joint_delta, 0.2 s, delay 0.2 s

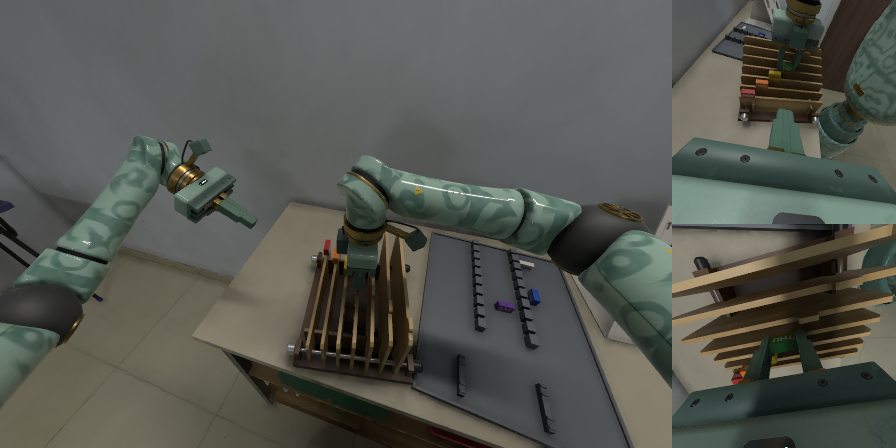R joints 89 21 -82 102 -139 119 -43, 455 -47 926, 0 0 -100, -99 12 0, 33. L joints 64 33 -30 74 157 -129 -24, 527 175 1010, -27 -82 -50, -95 31 1, 0. Torso joints 278. Base. Head 0 42. Camera 174 0 1320, 74 0 -67, 0 -100 0

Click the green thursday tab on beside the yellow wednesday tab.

R488500494495495488502490 L502499499496501498500500 B500500500 E500501
